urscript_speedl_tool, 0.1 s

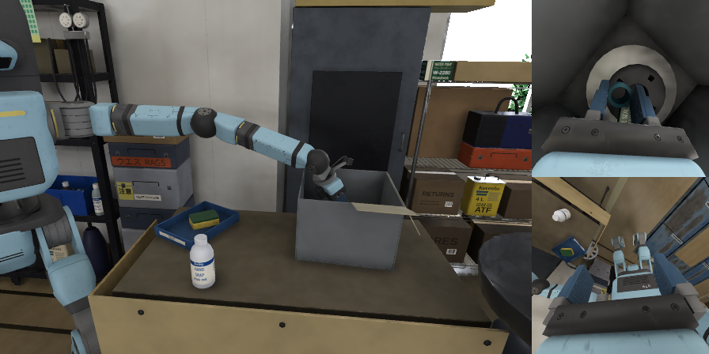R -476 -51 489, 0 100 0, -78 0 -63, 94. L 244 450 951, 50 85 18, 34 0 -94, 35. Camera 569, 0 36 93, 100 -1 0

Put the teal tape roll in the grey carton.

speedl(in_tool([0.000, 0.001, 0.000, 0.00, 0.00, 0.00]), a=5) # right
rq_move(0) # right
speedl(in_tool([-0.042, -0.001, 0.072, 0.00, 0.00, 0.00]), a=5) # left
rq_move(176) # left
